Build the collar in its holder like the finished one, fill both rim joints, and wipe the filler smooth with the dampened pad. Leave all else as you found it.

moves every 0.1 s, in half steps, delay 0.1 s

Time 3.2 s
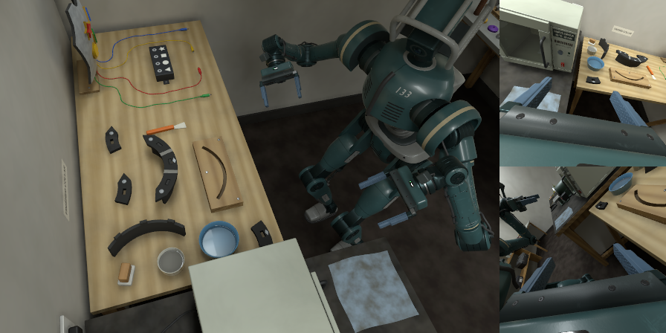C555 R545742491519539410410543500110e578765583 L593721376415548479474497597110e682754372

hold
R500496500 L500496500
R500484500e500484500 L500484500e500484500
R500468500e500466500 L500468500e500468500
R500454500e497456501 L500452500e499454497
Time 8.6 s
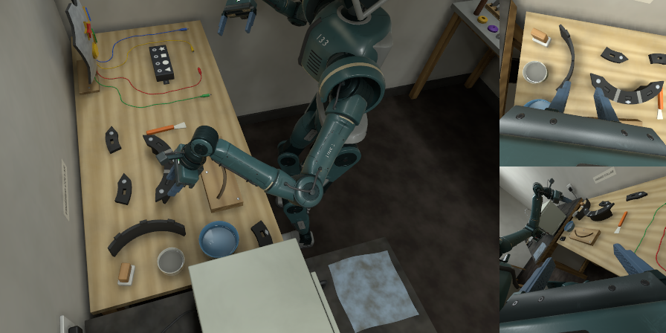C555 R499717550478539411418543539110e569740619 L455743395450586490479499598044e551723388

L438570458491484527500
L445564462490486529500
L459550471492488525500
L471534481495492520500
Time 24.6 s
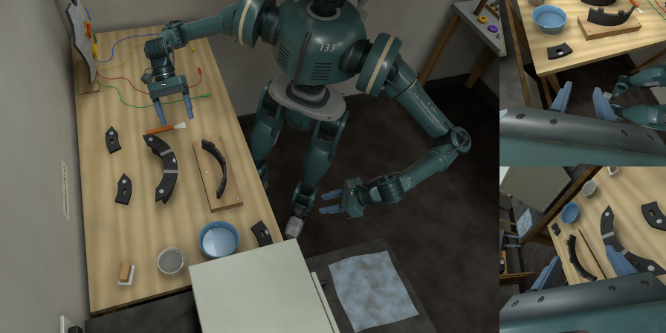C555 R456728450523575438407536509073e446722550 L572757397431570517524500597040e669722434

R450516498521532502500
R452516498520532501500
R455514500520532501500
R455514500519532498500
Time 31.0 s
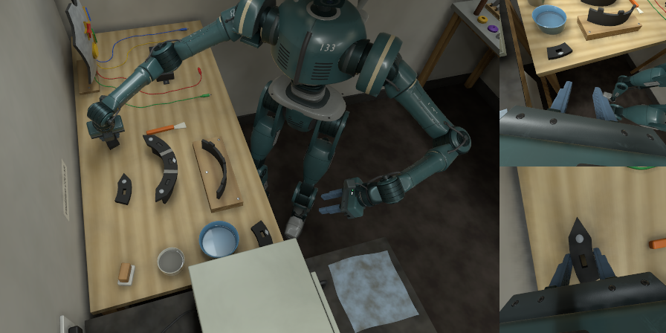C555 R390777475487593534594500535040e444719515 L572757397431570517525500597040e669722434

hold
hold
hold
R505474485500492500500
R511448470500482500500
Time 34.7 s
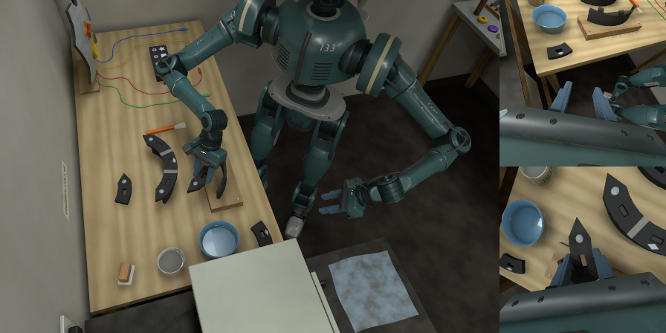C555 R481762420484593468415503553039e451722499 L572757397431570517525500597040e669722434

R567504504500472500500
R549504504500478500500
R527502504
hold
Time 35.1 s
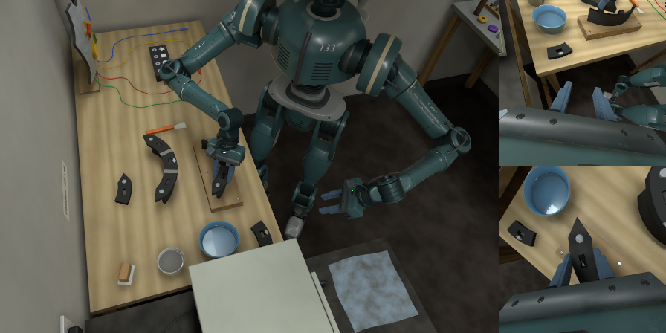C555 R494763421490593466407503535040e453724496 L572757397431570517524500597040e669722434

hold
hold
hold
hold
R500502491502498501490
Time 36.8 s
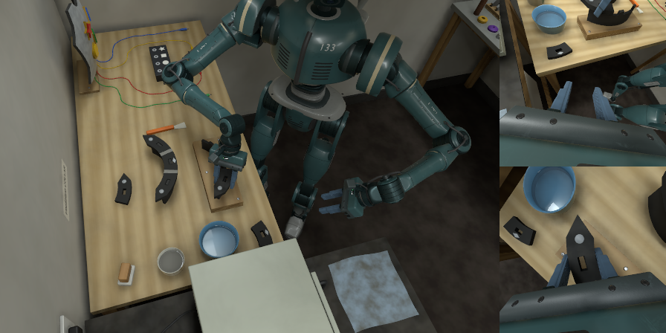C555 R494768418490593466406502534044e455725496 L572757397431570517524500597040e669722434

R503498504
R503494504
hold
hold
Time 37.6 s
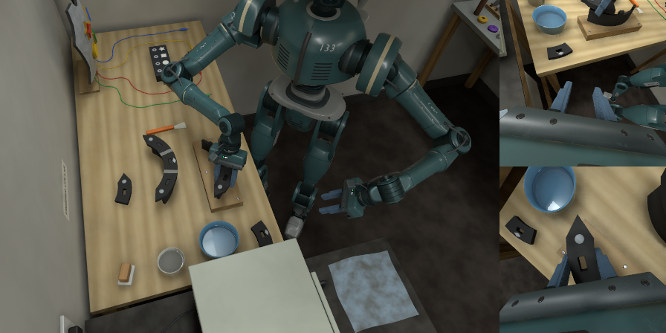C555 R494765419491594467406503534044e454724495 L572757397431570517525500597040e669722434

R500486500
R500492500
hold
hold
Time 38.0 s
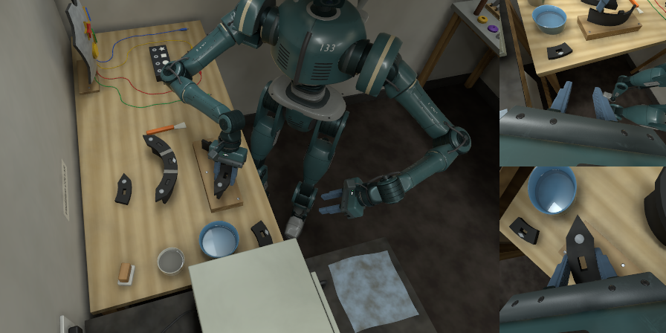C555 R494763419491594467406503534044e454723495 L572757397431570517524500597040e669722434

R500506500499498497500
R502512501500498496500
R502516501499498493500
R502516501499496493500
R500516500
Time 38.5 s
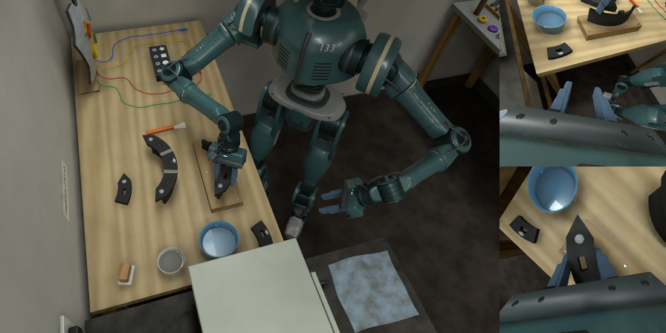C555 R495766419495594466406506533044e454725497 L572757397431570517524500597040e669722434

R500518500
R500522500
R502528501
R500538500
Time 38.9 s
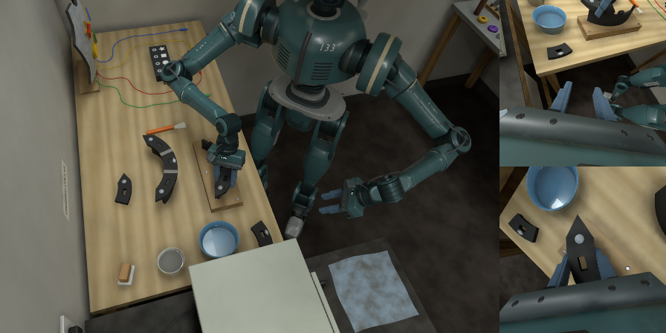C555 R495767419495594465405507532044e454725498 L572757397431570517525500597040e669722434

R502546501
R502548501
R502546501
hold
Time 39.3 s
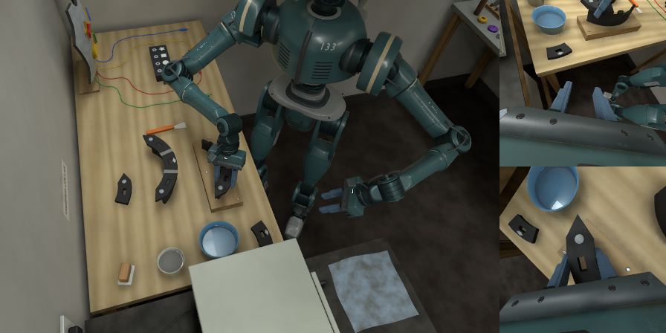C555 R495768419494593464405507532044e454726498 L572757398431570517525501597040e669722434

hold
R499534502
R502514501
R502496501
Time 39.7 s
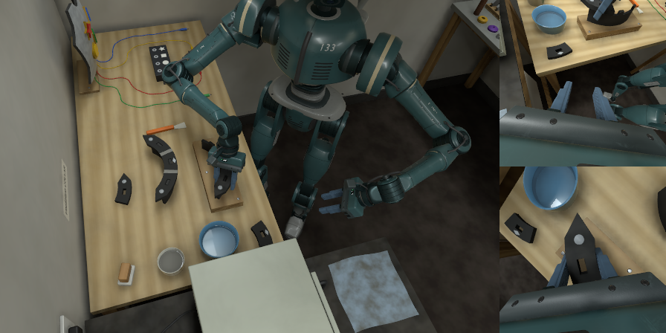C555 R495770419495594465405507532044e454726498 L572757397431570517524500597040e669722434

R502486501
R500478500
R500478500
R497486501
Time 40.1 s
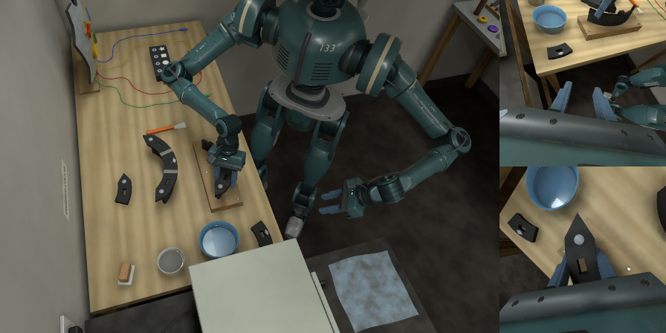C555 R495767419496594466405507532044e454725497 L572757397431570517524500597040e669722434

hold
R500500500
hold
hold
R500506500
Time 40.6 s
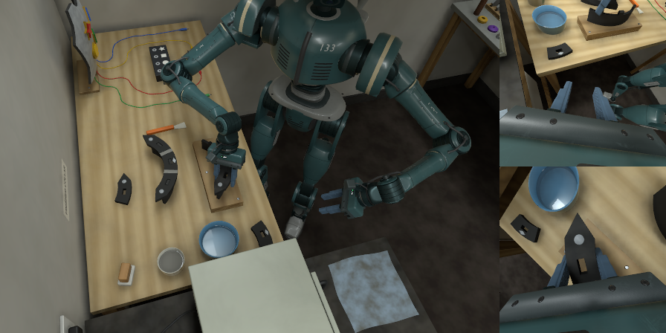C555 R495766419496594466406507532044e454725497 L572757397431570517524500597040e669722434

R500512500
R500516500501498503500
R501518498
R501518498
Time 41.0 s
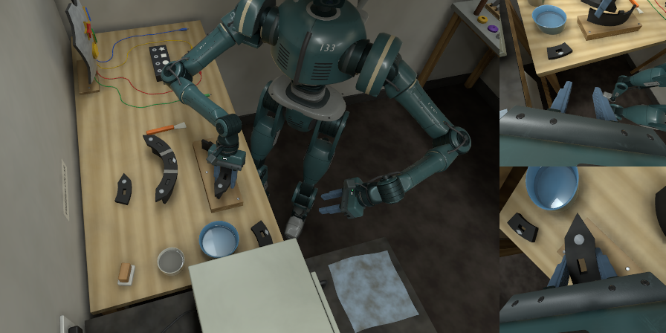C555 R495769419495594467405506531044e454726497 L572757397431570517524500597040e669722434

R500518500
R502522501
R502530501
R502540501
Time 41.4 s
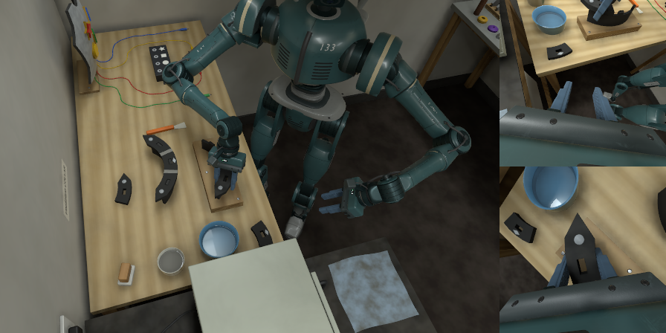C555 R495770418494594465405506531044e454726497 L572757397431570517525501597040e669722434

R502548501
R502550501
hold
hold
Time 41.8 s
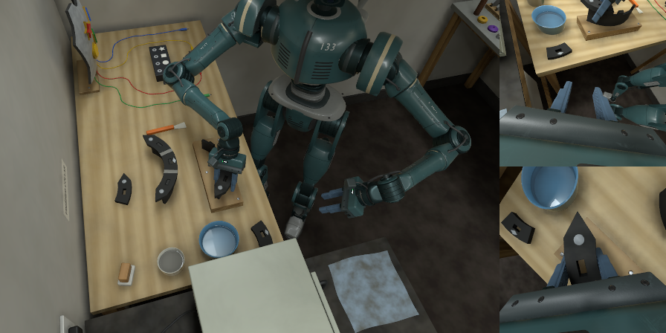C555 R495773418494594466405505531044e455727497 L572757397431570517524500597040e669722434

hold
R501510503
R501498503
R501494503
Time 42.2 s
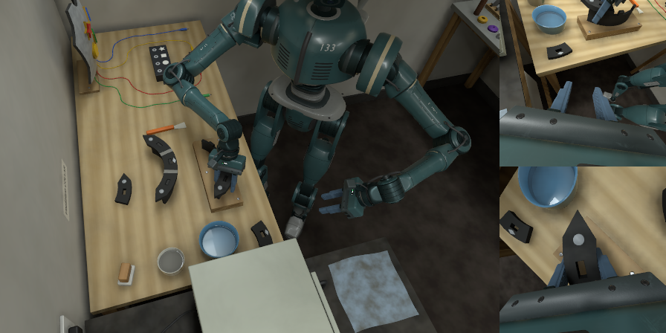C555 R495773418495594466405506531044e455727497 L572757397431570517524500597040e669722434

R501494503
hold
hold
R500494500
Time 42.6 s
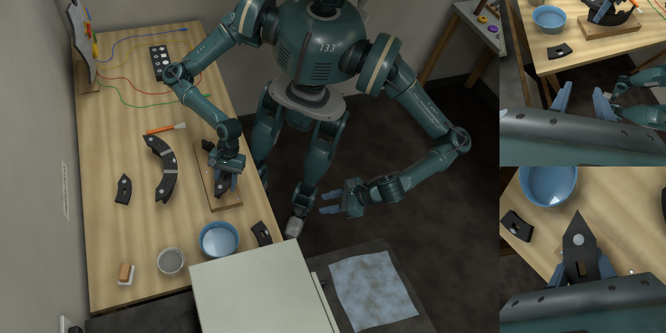C555 R495772419495594467405506531044e455727497 L572757397431570517524500597040e669722434

R500484500
R500480500
R500484500
hold
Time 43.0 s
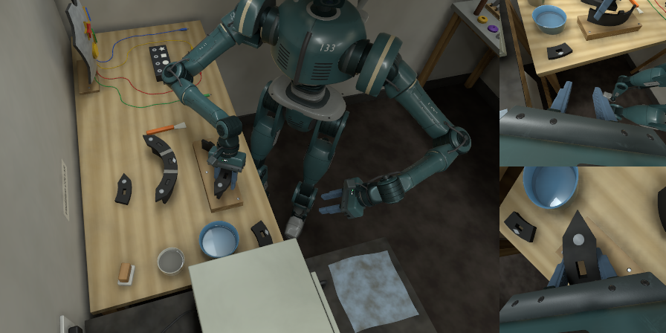C555 R495769419495594467405506531044e454726497 L572757397431570517525500597040e669722434

hold
hold
R500506500502498501500
R501512498503496499500
R501514498
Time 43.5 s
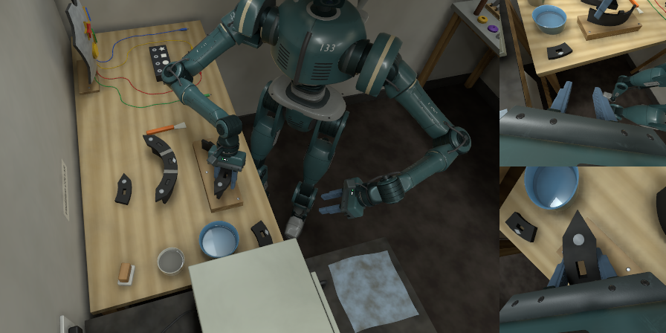C555 R495769419495594467405506531044e454726497 L572757397431570517524500597040e669722434

R502516501500498500500
R502518501500498500500
R500518500
R501522498
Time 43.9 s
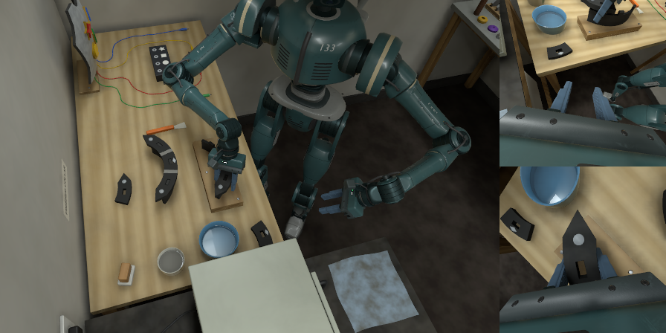C555 R495773419496595468404506529044e455727497 L572757397431570517524500597040e669722434

R501526498
R500536500
R502544501
R502546501
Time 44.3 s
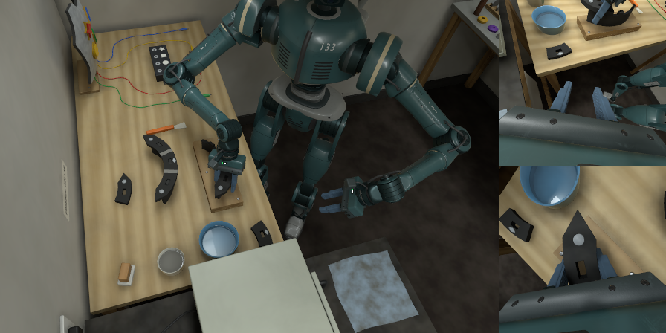C555 R495773418495594466404505529044e455727497 L572757398431570517525501597040e669722434

hold
hold
R501532503
R501518503
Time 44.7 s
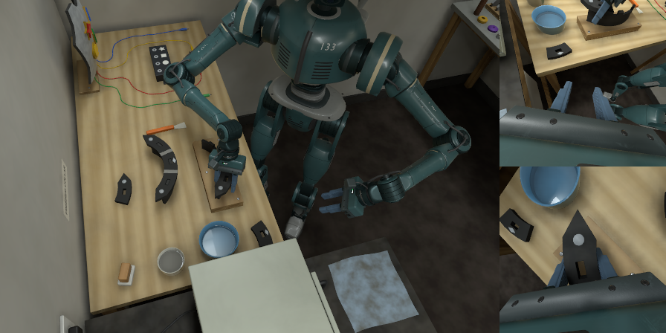C555 R495773418495594466404505529044e455728497 L572757398431570517524501597040e669722434

R501506503
R499494502
R492490503
R486488502
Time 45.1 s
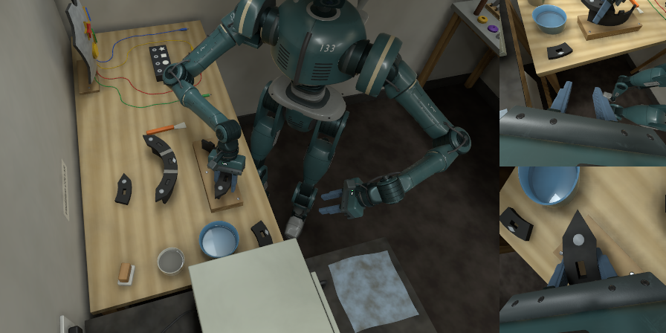C555 R495773418496595468404506529044e455727497 L572757397431570517524500597040e669722434

hold
R496498500
hold
hold
R499506502497498501500
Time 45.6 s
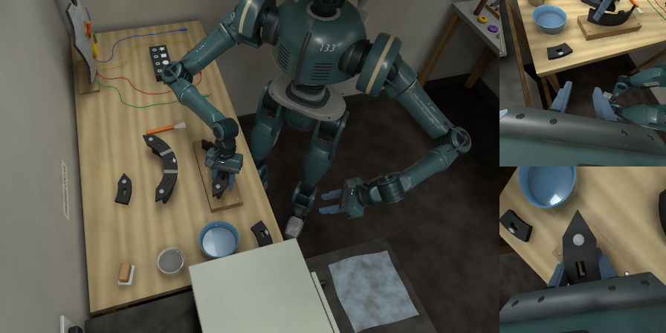C555 R493772419496595468404506529044e454726498 L572757397431570517524500597040e669722434

R499512502495496502500
R499516502
R500518500
R501522498e501502503
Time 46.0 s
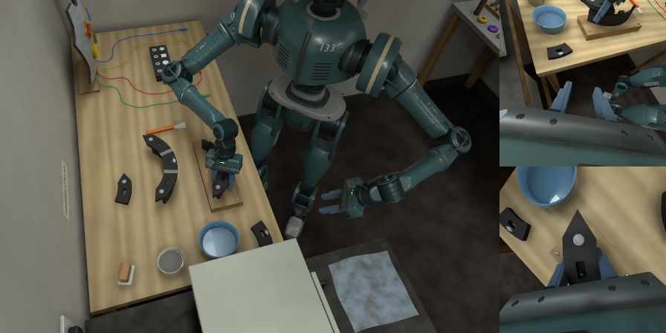C555 R493774419496594466404506527044e454727500 L572757397431570517524500597040e669722434

R501526498
R501522498
R500528500501500498500
R500530500
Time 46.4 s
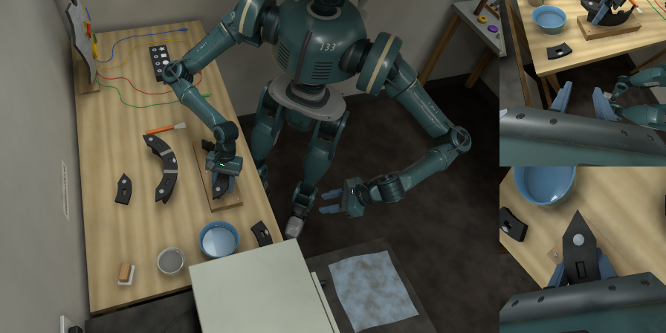C555 R493776419496593465404506527044e454728500 L572757398431570517525501597040e669721434

hold
hold
R500518500
R502508501
R502502501
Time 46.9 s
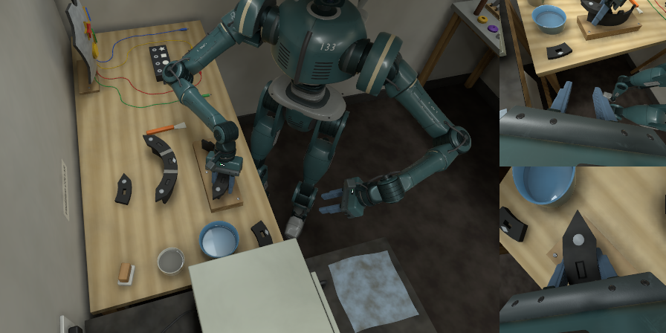C555 R493776419495593465404505527044e454728500 L572757397431570517524500597040e669722434

R502496501
R502494501
hold
hold
R502498501501500498520
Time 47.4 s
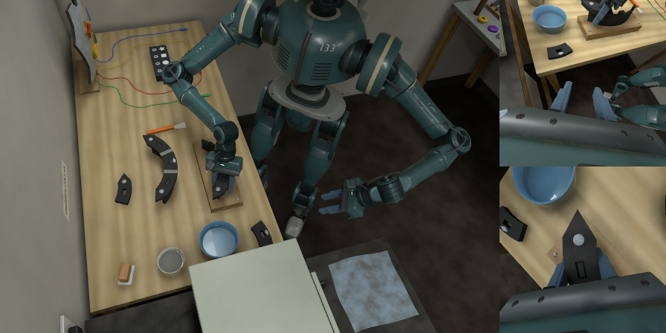C555 R493776419496594465404505527044e454728500 L572757397431570517524500597040e669721434

R502500501
hold
hold
hold
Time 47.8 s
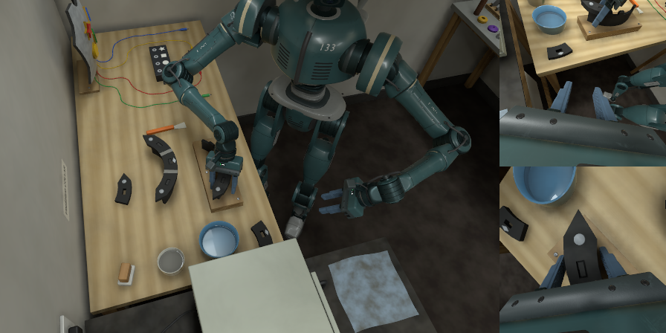C555 R493776419496594465404506527064e454727500 L572757397431570517525500597040e669721434

hold
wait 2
R498474499
R498444499
R501422498497498501500
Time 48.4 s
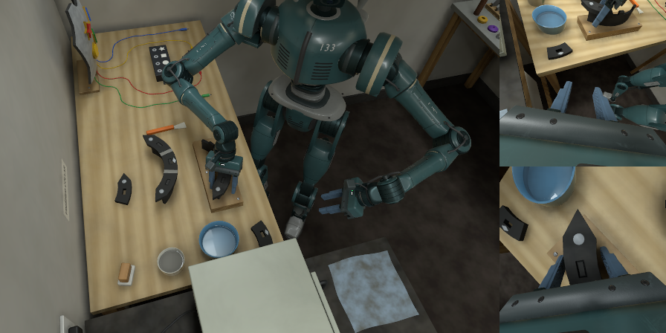C555 R493772419496594466404506527064e453725499 L572757397431570517524500597040e669721434

R508420493497496501504
R521424475491488505500
R536438458484478505500
R547456450479474505500
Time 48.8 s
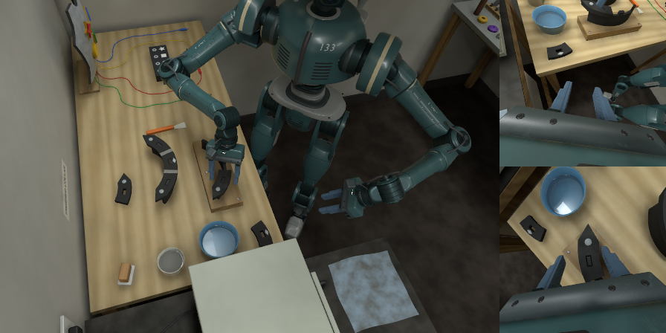C555 R496756415497592460402505520068e453720493 L572757397431570517524500597040e669721434

R548470448478472505500
R550482449478472505500
R550492449477472502500
R552502450477472502500
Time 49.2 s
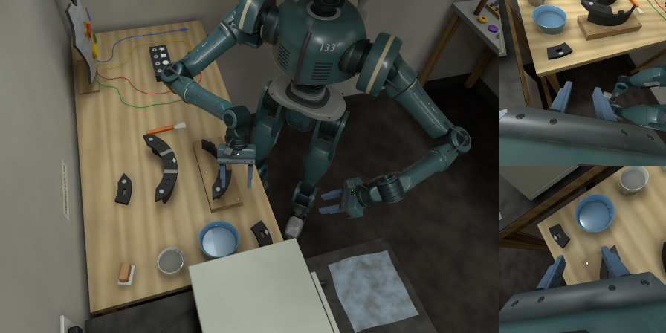C555 R505751405502586448400504502068e456720489 L572757397431570517524500597040e669721434

R552510450478472500500
R552522450477472497500
R551534451477472497500
R547554454479474498500
